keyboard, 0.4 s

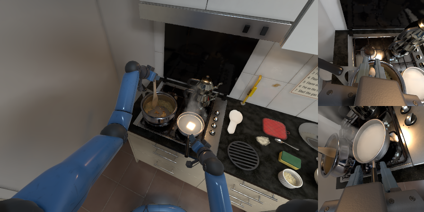R 197 710 355, -8 57 82, 76 56 -32, 42. L -15 544 687, 48 67 57, 77 0 -64, 14. Base. Head 0 50. Camera 911, 0 77 64, 100 0 0

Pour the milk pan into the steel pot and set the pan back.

L> a34 s36 x13
